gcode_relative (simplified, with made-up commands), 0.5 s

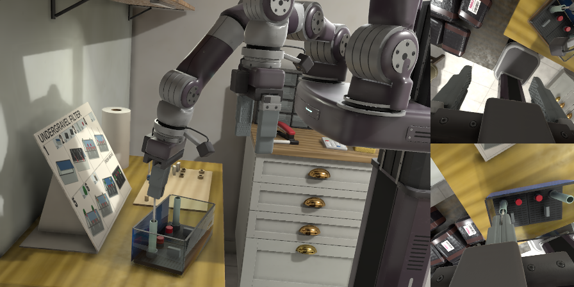R 476 182 168, 16 -5 -99, -31 -95 0, 3. L 302 302 333, -1 -1 -100, 25 -97 0, 94. Base. Camera 398 1010 519, -4 -96 -28, -100 2 9

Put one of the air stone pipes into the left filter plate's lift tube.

T1 G91 G1 X0.1 Y-0.3 Z-41.7 A-0.1 B0.1 C0.0 S0.0
